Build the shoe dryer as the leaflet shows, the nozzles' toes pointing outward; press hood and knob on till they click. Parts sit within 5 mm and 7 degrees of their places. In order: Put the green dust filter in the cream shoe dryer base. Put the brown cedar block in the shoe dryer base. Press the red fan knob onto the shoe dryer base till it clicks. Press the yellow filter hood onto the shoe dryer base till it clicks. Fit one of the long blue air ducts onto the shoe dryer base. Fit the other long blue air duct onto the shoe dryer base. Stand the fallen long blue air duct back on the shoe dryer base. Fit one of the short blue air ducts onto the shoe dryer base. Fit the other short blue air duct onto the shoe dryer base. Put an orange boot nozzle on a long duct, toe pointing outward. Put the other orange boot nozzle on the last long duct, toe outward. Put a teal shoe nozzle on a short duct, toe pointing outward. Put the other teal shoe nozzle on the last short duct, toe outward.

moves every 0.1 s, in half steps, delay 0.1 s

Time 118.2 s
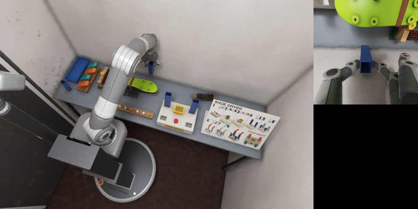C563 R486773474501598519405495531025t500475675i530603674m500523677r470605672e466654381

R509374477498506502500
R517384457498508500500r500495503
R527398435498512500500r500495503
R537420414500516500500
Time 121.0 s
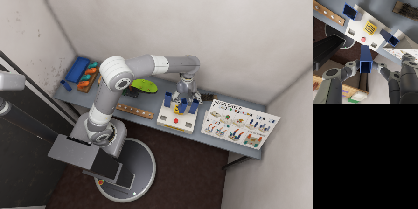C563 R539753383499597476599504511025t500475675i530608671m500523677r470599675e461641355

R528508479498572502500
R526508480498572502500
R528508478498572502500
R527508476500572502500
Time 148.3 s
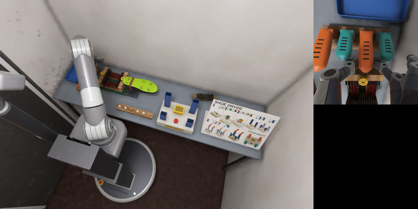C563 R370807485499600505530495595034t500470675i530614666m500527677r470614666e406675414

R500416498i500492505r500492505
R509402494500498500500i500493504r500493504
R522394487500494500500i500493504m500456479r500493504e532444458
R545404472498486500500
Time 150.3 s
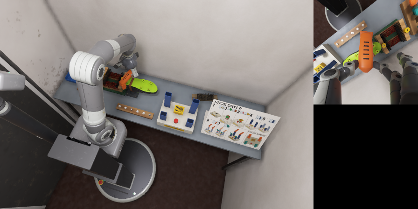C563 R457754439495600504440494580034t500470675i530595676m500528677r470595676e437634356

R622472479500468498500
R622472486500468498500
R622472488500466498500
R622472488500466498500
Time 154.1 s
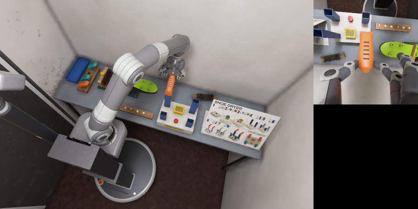C563 R523756432492599493405495529035t500470675i530595676m500529677r470595676e471649366

Rt500498500m500502500
Rt500497500m500502500
Rt500496500m500503500
Rt500493500i500514493m500506500r500514492
Ri500520489r500520489
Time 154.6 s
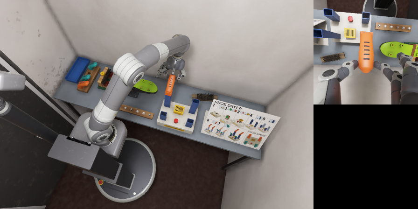C563 R523757432492599493405495529043t500466675i530595676m500532678r470595676e471649366

Rt500496501i500522486r500520488
Ri500515489r500516489
Ri500510492r500511492
Ri500506495r500507494
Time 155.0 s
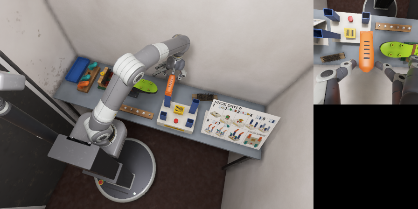C563 R523757432492599493404495529052t500461676i530620661m500537678r470619662e471649366

Rr500503497
Ri500502498r500502498
Rr500505496
R500496500t500499500m500501500
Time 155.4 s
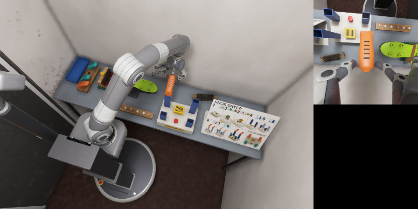C563 R523757432492599493404495529052t500461676i530624657m500537678r470621660e471649366

R500476500r500503497
R496454501
R484438501500504500500
R468438503500510500500
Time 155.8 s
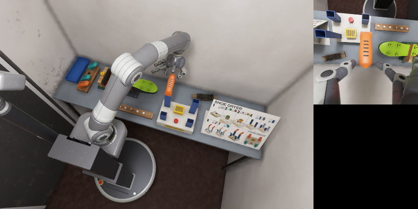C563 R522750432493599493405495530054t500460676i530625657m500537678r470625657e469648366

R432458509500518500500
R397484514500528500500
R379508516502532500500
R378522514502532500500
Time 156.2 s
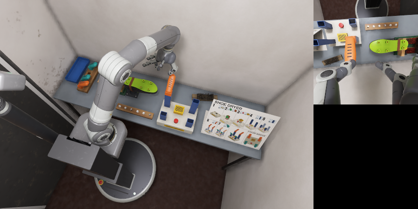C563 R505743435492600495411495545054t500460676i530625657m500538678r470625657e459642362

R382532513502532500500
R383536515502532500500
R381538516502532500500
R381538516502532500500
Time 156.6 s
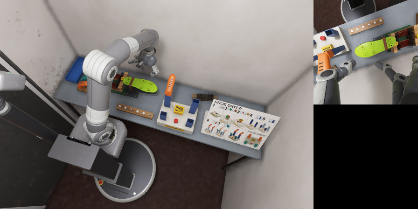C563 R479750438493600499425496566054t500460676i530625657m500538678r470625656e447637360

R383540515502532502500
R383540515502532502500
R380538514502532500500
R380538514502532500500
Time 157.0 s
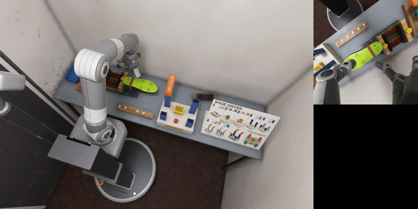C563 R453759442493600501443495582054t500460676i530625657m500538678r470625656e439635361

R383538515502532500500
R383540515502532500500
R383540515502532500500
R383538515502532500500
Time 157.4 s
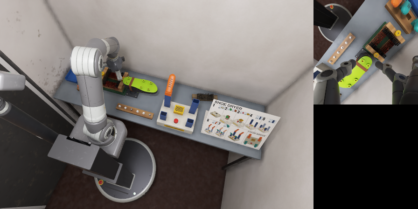C563 R426768445495600503466495594054t500460676i530625657m500538678r470625656e434636366

R381538516500532500500
R381538516500532500500
R381540516502532500500
R383540515502532500500
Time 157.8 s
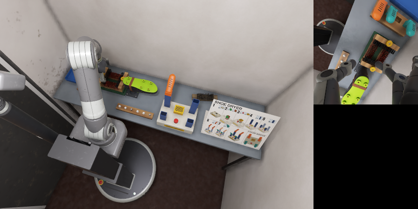C563 R400777449497600504490496599054t500460676i530625657m500538678r470625656e426640376

R382542514502532498500
R385544515502532498500
R386550515502530500500e435542549
R397554514502528500500
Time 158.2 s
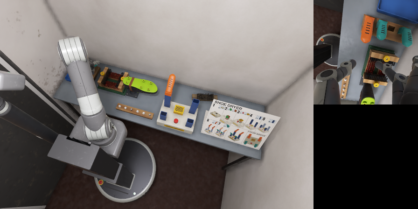C563 R374786453501600504514496599054t500460676i530625657m500538678r470625656e412647388

R426552510502520500500
R460544507502512502500
R486524503
hold
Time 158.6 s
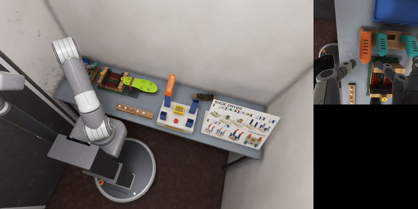C563 R360797455502600504528495596054t500460676i530625657m500538678r470625656e401656396

R502500500
R502500500500500500500
hold
hold
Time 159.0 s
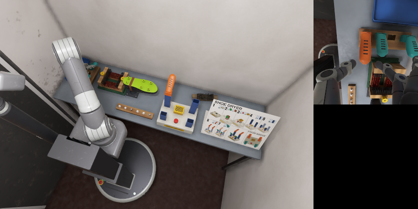C563 R360797454501600505528495596054t500460676i530625657m500538678r470625656e400656397

hold
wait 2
R500520500500502500500
R498538500500504500500
R498546500
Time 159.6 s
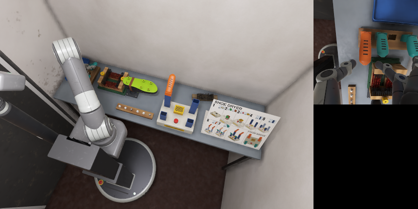C563 R360800454501600504529495596054t500460676i530625657m500538678r470625656e400657397

R500542500
R502524500
hold
hold
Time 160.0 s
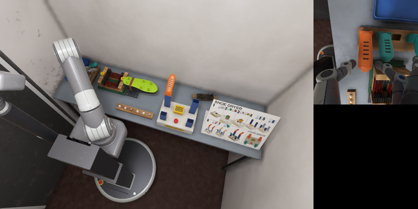C563 R360807455502600504529495595054t500460676i530625657m500538678r470625656e397662401

R500500498
Rt500504500m500496500
Rt500512500m500489500
Rt500512500m500489500
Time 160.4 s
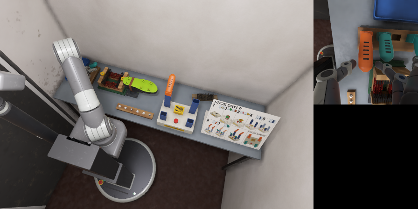C563 R360807454501600505529495595050t500462676i530625657m500536678r470625656e397662401

Rt500501500m500499500
Rt500508497i500497503m500487496r500497503
Rt500519493i500493506m500470488r500493506
Rt500530488i500493506m500457480r500493506
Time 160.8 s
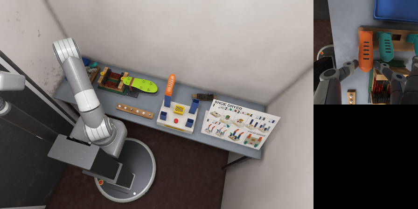C563 R360807454501600505529495595036t500469675i530623658m500528677r470624658e397662401

Ri500492506r500492506
R500494500t500530488i500492506m500458480r500492506
R500474500i500492506r500492506
R502448500i500492505r500492505
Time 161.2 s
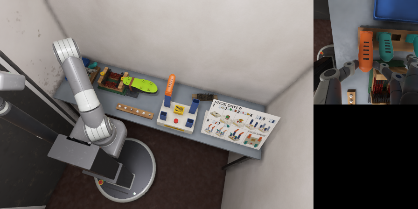C563 R360806454501600505529495595034t500470675i530613666m500527677r470614666e397662401

R510422498500494500500i500492505r500492505
R523404495500488500500i500492505r500492505
R549398491500482500500i500492505r500492505
R573400488500478500500
